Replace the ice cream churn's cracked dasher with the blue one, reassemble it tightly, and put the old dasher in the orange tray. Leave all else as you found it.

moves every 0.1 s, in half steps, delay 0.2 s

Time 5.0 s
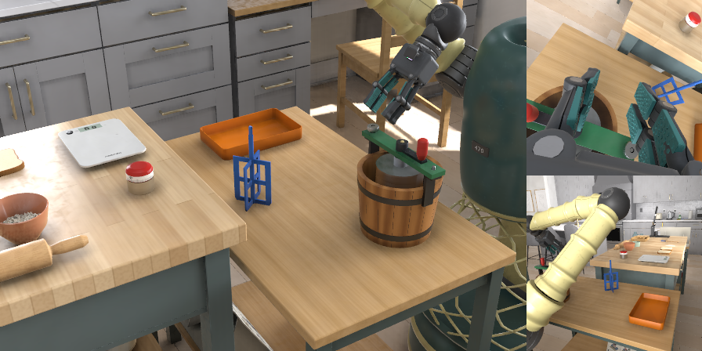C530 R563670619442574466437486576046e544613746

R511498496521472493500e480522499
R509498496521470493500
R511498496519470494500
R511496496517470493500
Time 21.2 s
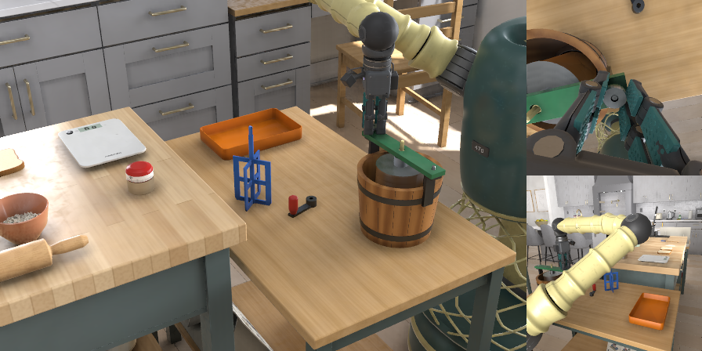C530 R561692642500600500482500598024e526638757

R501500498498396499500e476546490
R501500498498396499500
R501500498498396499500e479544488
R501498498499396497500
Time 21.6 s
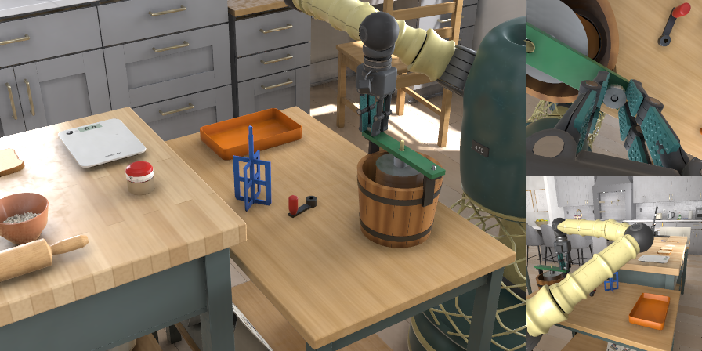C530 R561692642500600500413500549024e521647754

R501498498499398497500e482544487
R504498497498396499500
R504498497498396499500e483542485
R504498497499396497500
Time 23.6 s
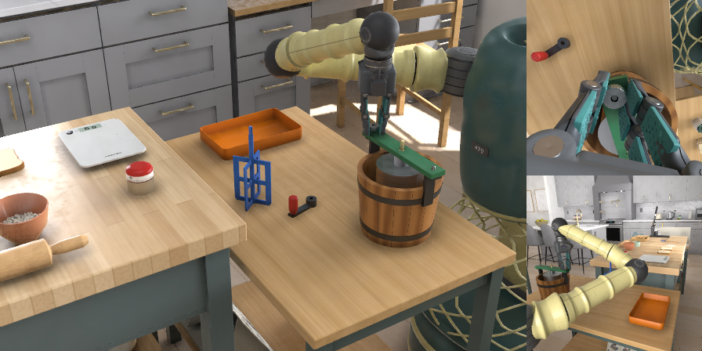C530 R561692642500600500599500517024e510689736

hold
hold
hold
hold
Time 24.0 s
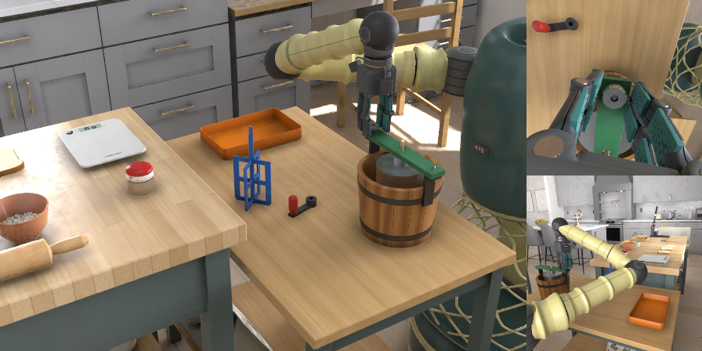C530 R561691642500600500594500533037e510688736

hold
hold
R500498500500544500500
R501498498500588500500
R502498501499600502500e505462522
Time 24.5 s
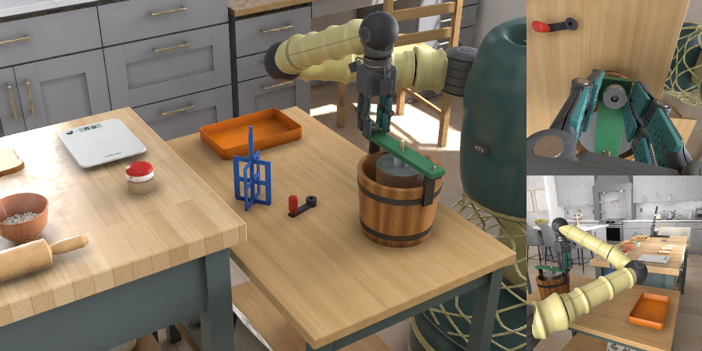C530 R561691641500600500599500511037e510687737

R500500500499602502500
R500500500500604500500e505466521
R502498501500606500500
R500500500500608500500
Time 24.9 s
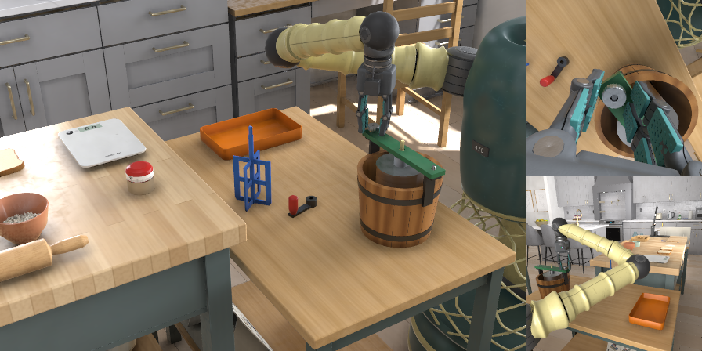C530 R561691641500600500578500437037e511678741

R500498500500608500500e508464520
R500498500500608500500
R501500498500606500500
R500498500500608500500e511464519
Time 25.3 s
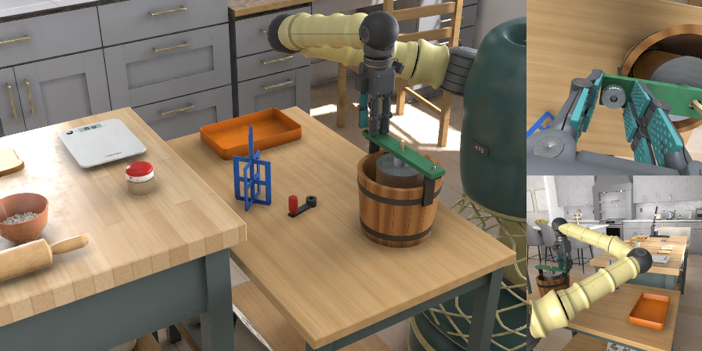C530 R561691641500600500517500402037e513669746

R500498500500608500500
R500500500500608500500
R502498501499606502500e514460516
R502498501499606502500
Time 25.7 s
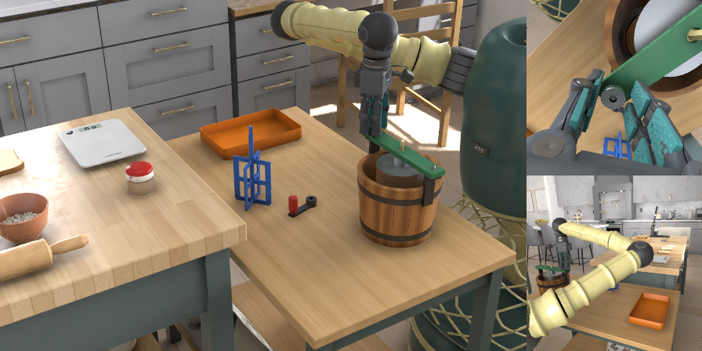C530 R561691641501600500439500421037e516660750

R500500500500606500500
R500500500500608500500e517462515
R501498498500608500500
R500500500500608500500e519462512
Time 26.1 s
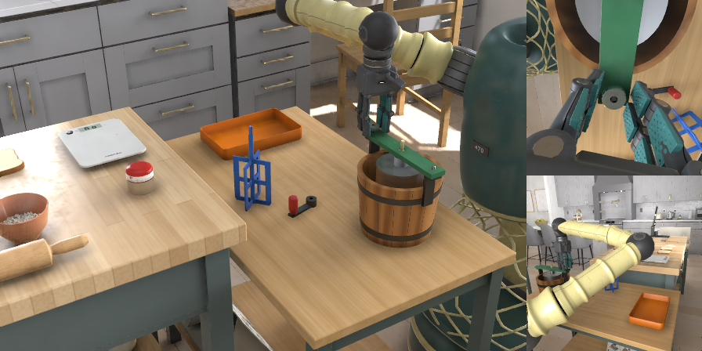C530 R561691642500600500401500490037e519651753

R502498501502606501500
R500498500500608500500
R501498498499608502500e523458512
R500500500501606503500
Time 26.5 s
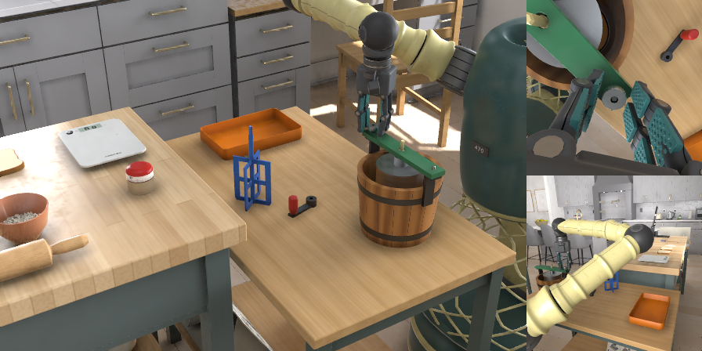C530 R561691641501600500425500566037e524642756

R500500500500606500500
R503498499500608500500e529456510
R502498501500606500500
R500500500500570500500
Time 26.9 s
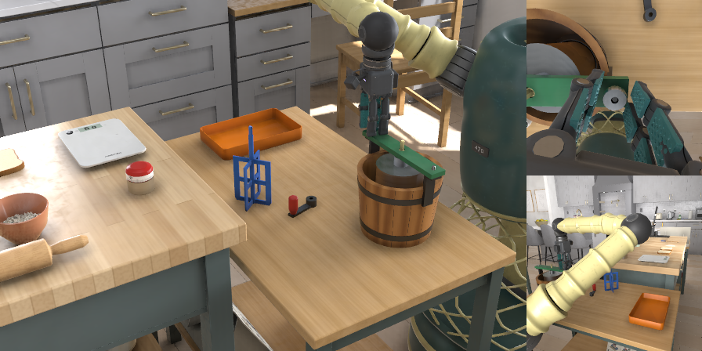C530 R561691642500600500507500600037e530632758

hold
R500500500500504500500
R498500499500500500478
hold
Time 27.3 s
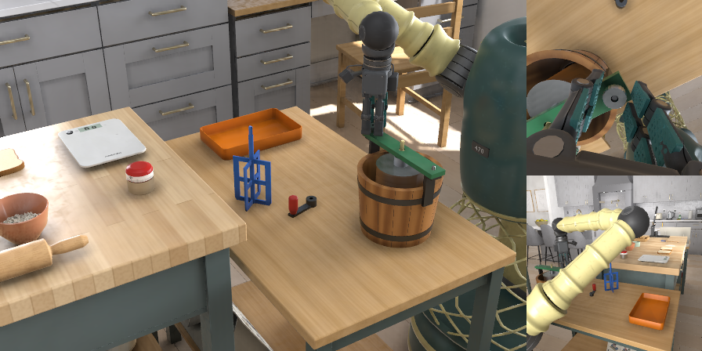C530 R561691642500600500529500596037e533628759

hold
hold
hold
hold
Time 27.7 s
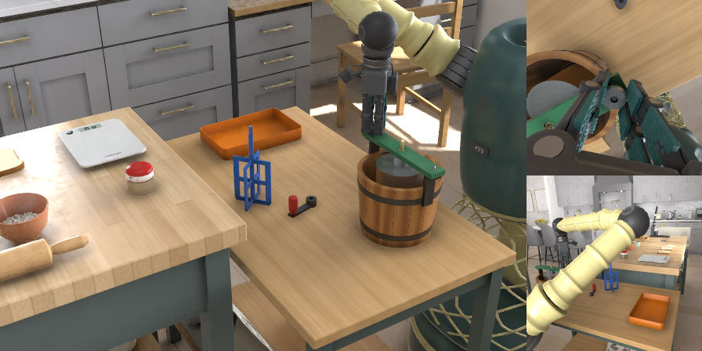C530 R561691642500600500529500596024e533628759

R501498498500454500500e483522494
R501498498500410500500
R501498498500394500500e469548491
R503498499500392500500
R503498499498392499500
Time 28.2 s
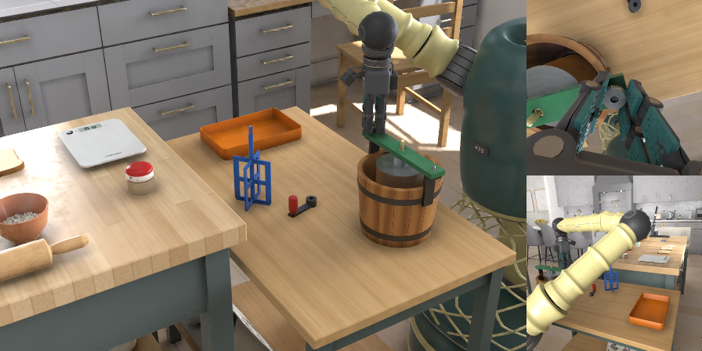C530 R561691642500600500475500597024e528635757

R501498498498390499500e472548488
R501498498498392499500
R501498498499392497500
R501498498499392497500e478546487
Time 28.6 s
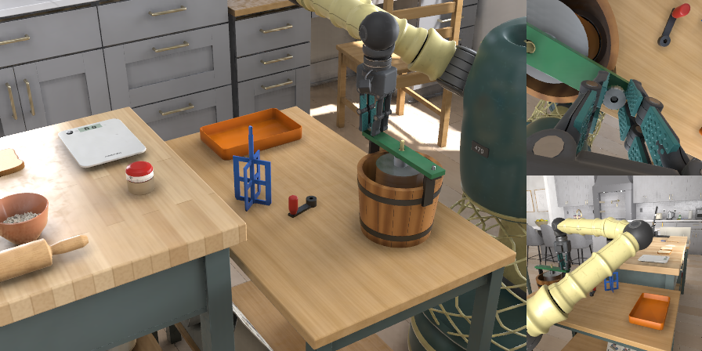C530 R561691642500600500417500556024e523644755

R501498498499392497500
R501498498499394497500e480546486
R503498499499392497500
R503498499499390497500e481548484
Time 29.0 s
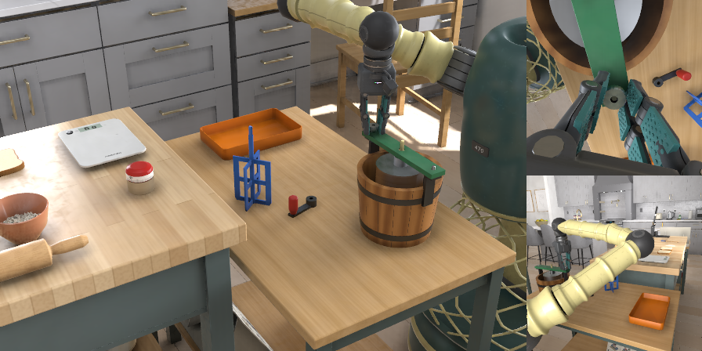C530 R561691642500600500402500479024e518654752

R501498498501392498500
R501498498501392498500
R501498498499392497500e486544484
R503498499501392498500
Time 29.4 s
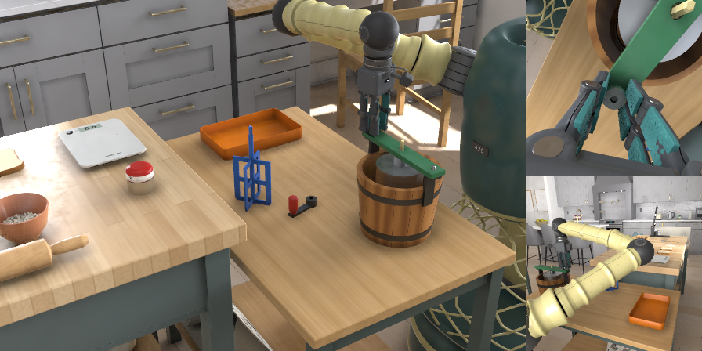C530 R561691642499600500449500414024e515662749

R503498499501394498500e487542480
R503498499501392498500
R501498498501392498500e489544477
R502498496501392498500
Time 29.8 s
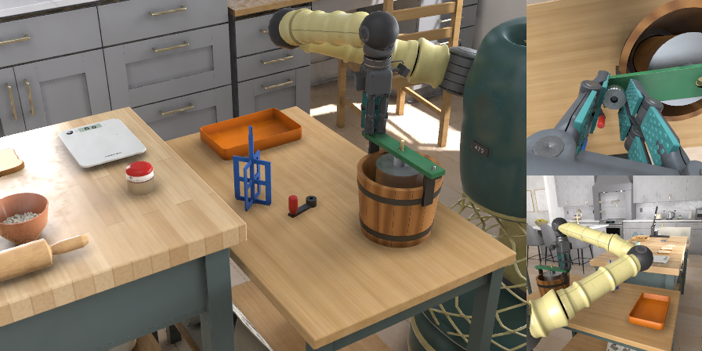C530 R561691642500600500538500408024e512672745

R502498496501394498500e492540476
R503498499499394497500
R503498499499394497500e495542475
R504498497498394499500
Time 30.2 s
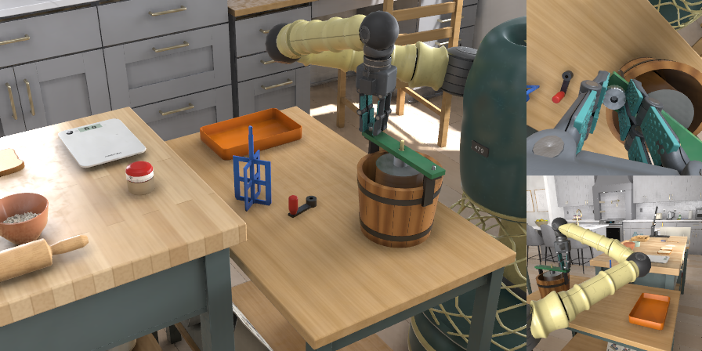C530 R561691642500600500594500465024e511680741

R504498497499402497515
R504498497499436497513
R501498498500476500500
hold
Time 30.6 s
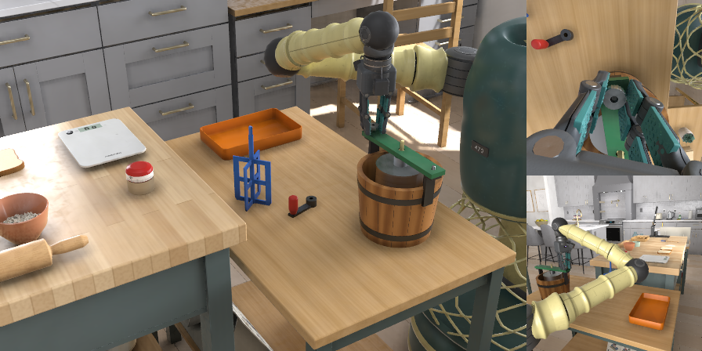C530 R561691641500600500596500528039e510687736

hold
hold
R502500501500544500500e501490507
R502500501500586500500
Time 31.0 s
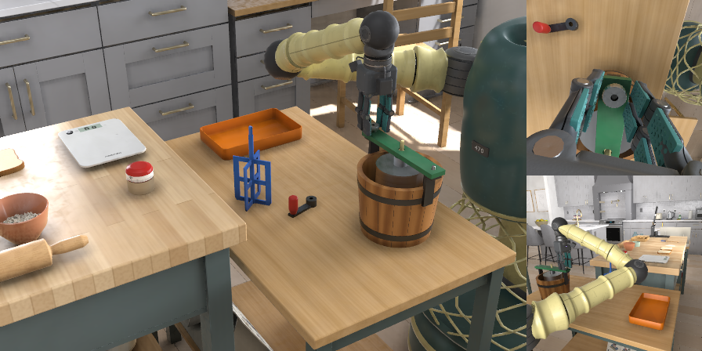C530 R561691641500600500596500528037e510687736

R500498500500602500500
R500498500500604500500e505464521
R501500498500604500500
R500500500500606500500e507464521
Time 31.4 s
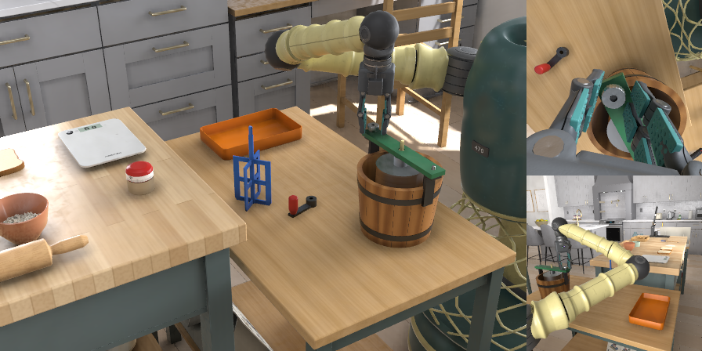C530 R561691642500600500593500462037e511680740

R500498500500608500500
R500498500500606500500e508464520
R500498500500608500500
R503500499499608502500
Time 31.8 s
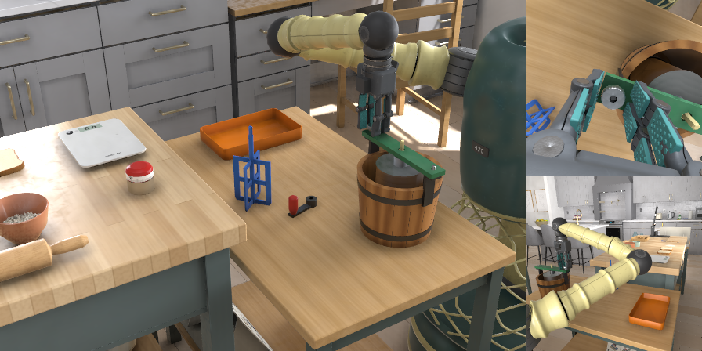C530 R561691641501600500526500403037e512671745

R502498501499606502500e512462517
R500498500500608500500
R500500500500606500500
R500498500500606500500e514462516
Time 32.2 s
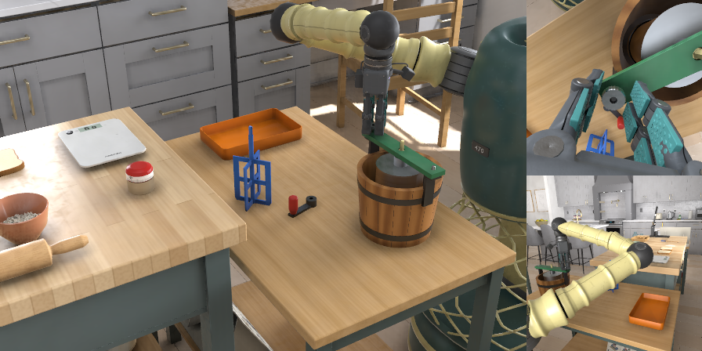C530 R561691641500600500456500410037e515662749

R501498498500608500500
R500500500500608500500e516462512
R502498501500606500500
R500500500500608500500
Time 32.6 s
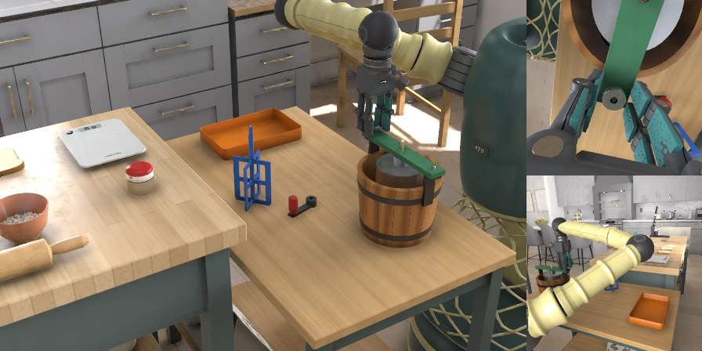C530 R561691641500600500402500481037e518653752

R500500500502608501500e521458512
R500498500501608503500
R501498498499606502500e521458511
R502498501500608500500
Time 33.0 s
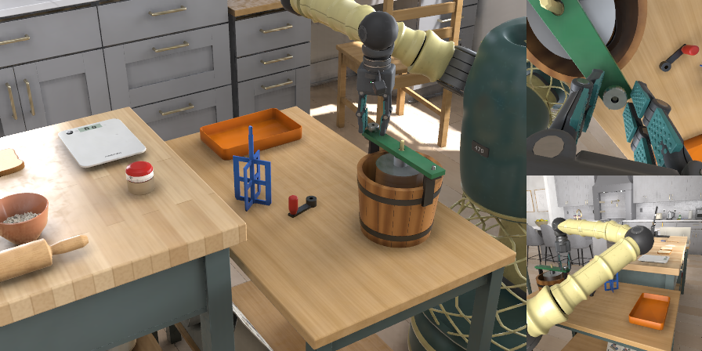C530 R561691641500600500413500550037e523644755

R500500500500608500500e524458510
R500500500499608502500
R502498501502608501500
R502498501502606501500e530456506
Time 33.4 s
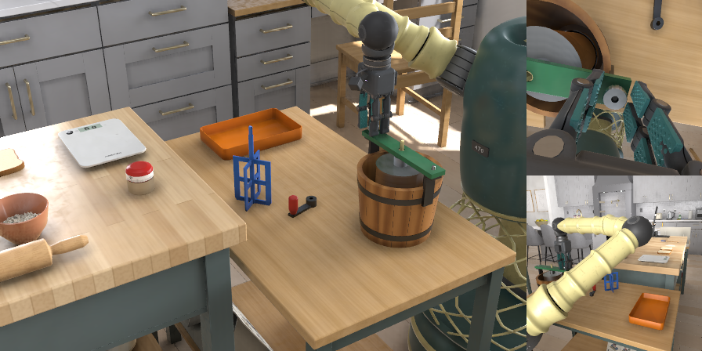C530 R561691642500600500488500599037e529634757

R501498498500570500500
R498500499500528500500
hold
R501500498500500500478
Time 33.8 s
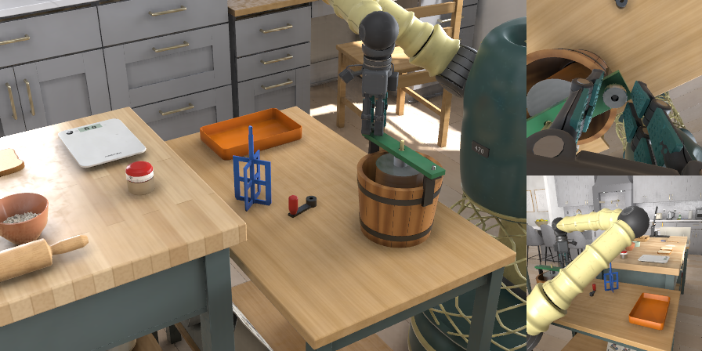C530 R561691642500600500530500595037e533628758

hold
hold
hold
hold
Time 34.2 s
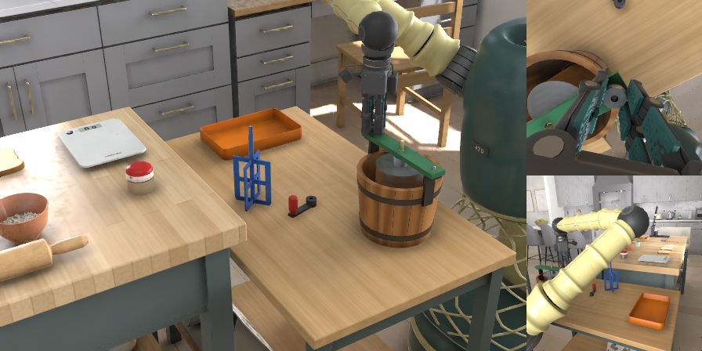C530 R561691641501600500530500595024e533628758

hold
R500498500499454502500
R500498500498408499500e471542495
R501498498498392499500
R501498498498392499500
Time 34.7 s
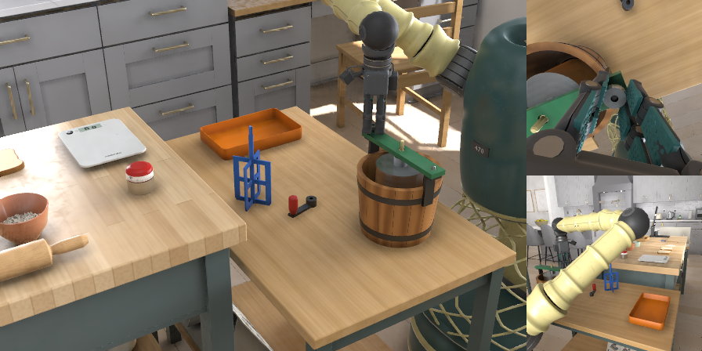C530 R561691642500600500496500600024e530632758

R501498498498392499500e470550492
R501498498498390499500
R501498498499392497500
R504498497499392497500e475548488
